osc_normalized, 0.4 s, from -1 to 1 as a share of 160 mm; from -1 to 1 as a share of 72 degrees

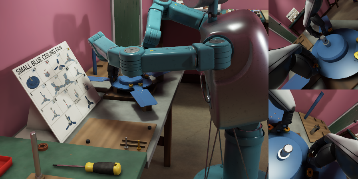R 501 -87 75, 0 1 -100, 59 -81 -1, 10, tips 14 34 124, 24 59 125, 5 59 125. L 609 14 76, 0 0 -100, 10 99 0, 10, tips 15 -34 124, 24 -60 125, 6 -58 124. Base. Camera 146 1512 616, 22 -91 -36, -97 -23 -2

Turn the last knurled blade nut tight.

[-0.003, -0.001, 0.005, -0.001, -0.003, -0.121, 1.00, 0.008, 0.002, -0.001, 0.000, 0.000, 0.000, 0.000, 0.000, 0.000, -0.003, 0.002, 0.003, -0.003, 0.000, -0.119, 1.00, -0.004, -0.007, -0.001, 0.000, 0.000, 0.000, 0.000, 0.008, -0.002, 0.000, 0.000, 0.000]
